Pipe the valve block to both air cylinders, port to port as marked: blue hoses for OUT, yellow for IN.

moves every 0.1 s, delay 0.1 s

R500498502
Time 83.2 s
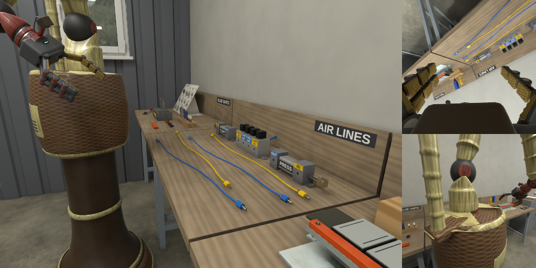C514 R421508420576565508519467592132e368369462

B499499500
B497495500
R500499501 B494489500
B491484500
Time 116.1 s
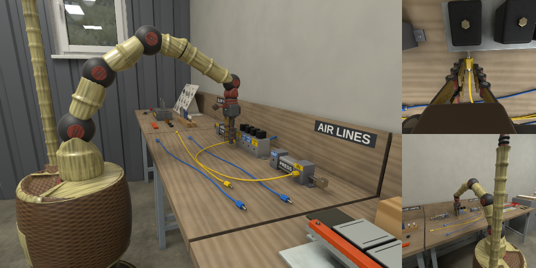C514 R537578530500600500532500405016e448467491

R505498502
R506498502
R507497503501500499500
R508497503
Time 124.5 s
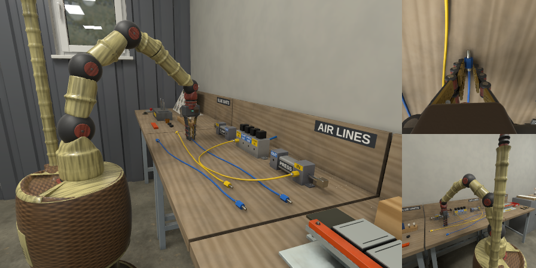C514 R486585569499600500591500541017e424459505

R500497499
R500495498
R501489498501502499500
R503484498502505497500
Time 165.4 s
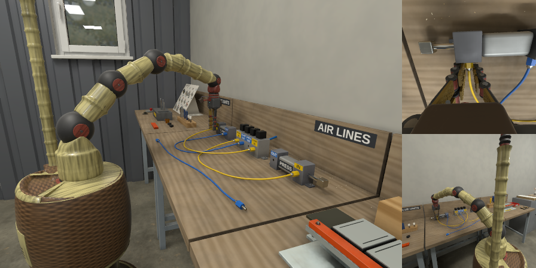C514 R519578598500600500532500405016e447484526

R497500497
hold
R497500497
hold
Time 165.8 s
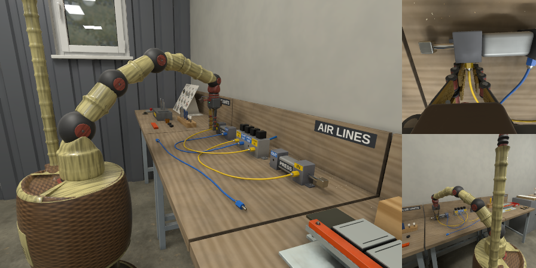C514 R519578598500600500532500405016e446483525

R499497498500500500500
hold
hold
hold
R498497498500500500514
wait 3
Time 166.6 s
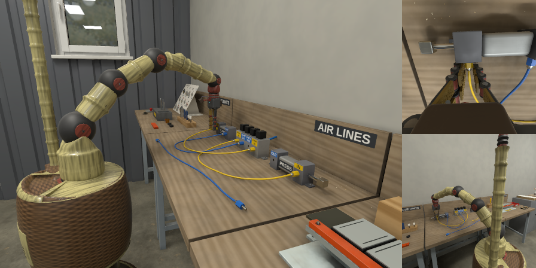C514 R519578598500600500532500405016e446483525

hold
R499498499
hold
hold
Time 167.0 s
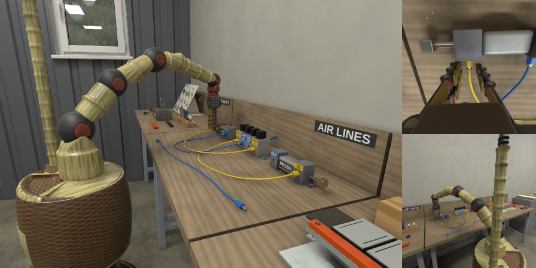C514 R519578598500600500532500405030e446483526

hold
hold
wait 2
R500498498500500501500
hold
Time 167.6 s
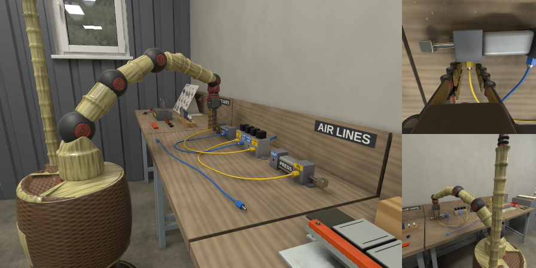C514 R519578598499600500532500405030e446483526

hold
hold
R496497497500500500504
R493494494
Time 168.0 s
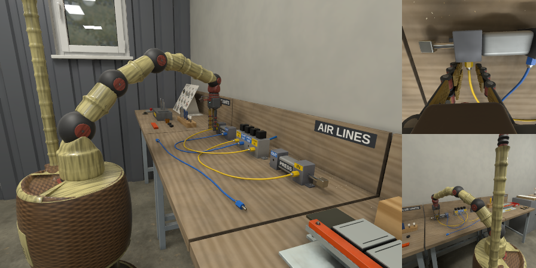C514 R519578597499600499532500405030e446483525

R490484485
R488475474502501499500
R489472461504502496500
R491475451506504494500
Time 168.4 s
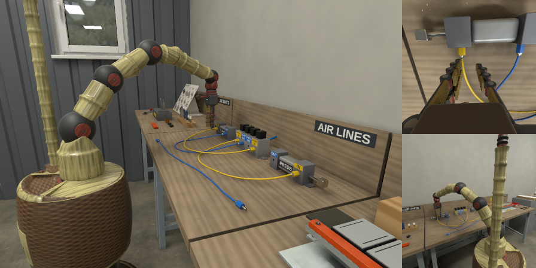C514 R514570587502600502530502405034e439470516

R495479445508506493500
R498482442510507491500
R500486439511508490500
R500487437512509490500
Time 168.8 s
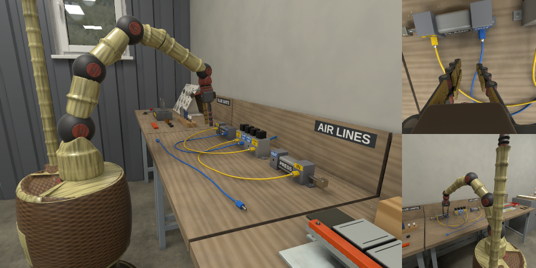C514 R512563563517597516522513403034e423453494

R501489436511511491500
R503490436511512492500
R504492437509513493500
R504494436507515495500
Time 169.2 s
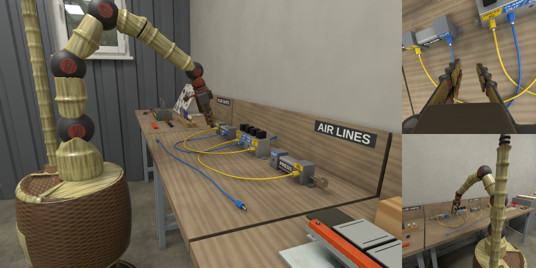C514 R513559535533590528507528404034e408445475

R504495436504516496500
R504495435502516497500
R504496435500516498500
R505497435498517499500
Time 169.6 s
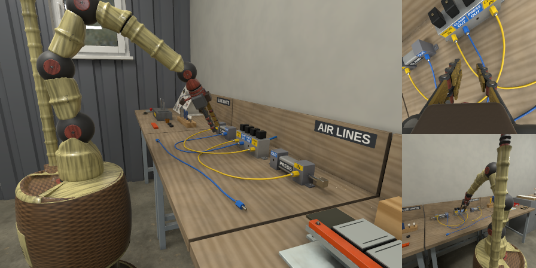C514 R514557507544586524486533407034e398443467

R506499435497517499500
R506499435496516500500
R506500435495516501500
R506500435495517501500
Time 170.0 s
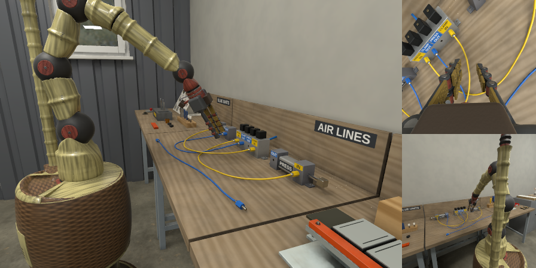C514 R517557479548587510464530411034e394442464

R506502434496517502500
R506502434496516503500
R507503435497516505500
R507503435498517507500
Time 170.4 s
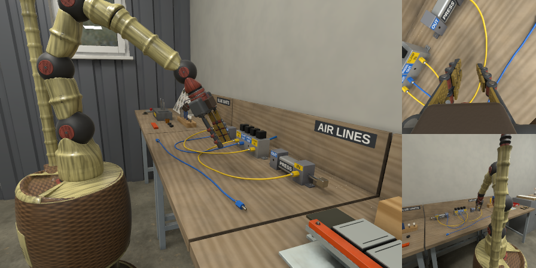C514 R519559451545589496443525421034e399443461

R507505435500516509500
R507507435502515510500
R506509436504513512500
R506511437504512514500
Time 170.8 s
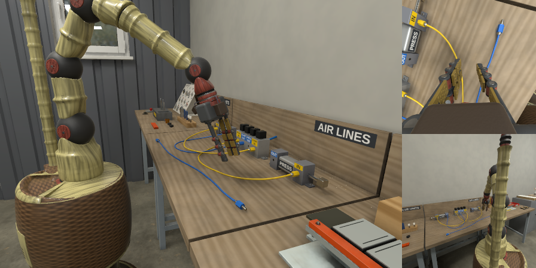C514 R521563423530595492425518437034e413446454

R506513442505511515500
R505516449505510515500
R503517462505508513500
R501517475504506511500
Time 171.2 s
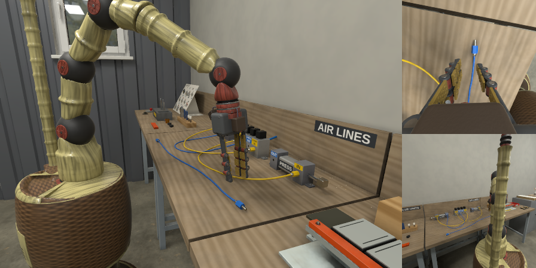C514 R523570401508600498414506450034e431454441

R500512488502504508500
R499506496500503504500
R499501500
R498499500500500500500
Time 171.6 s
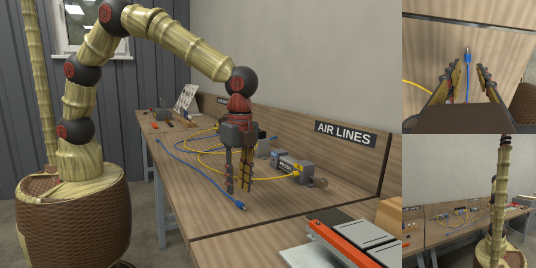C514 R524574398500600500411500454034e437458437

hold
hold
hold
hold
hold
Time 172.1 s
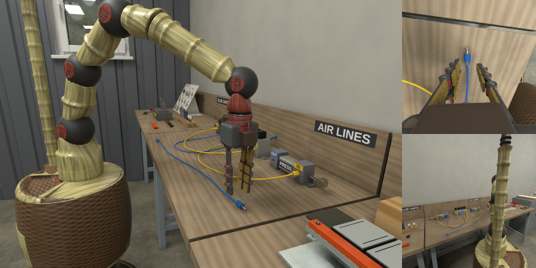C514 R524574398500600501412500453034e438459437

R498498502
hold
hold
hold
R499503500500500500493
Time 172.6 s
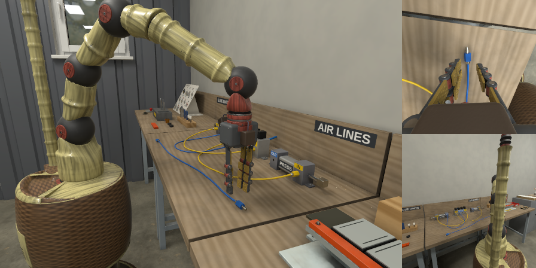C514 R523574398500600500412500453034e437458437

R500509500
R501515501
R501517501
R499516501
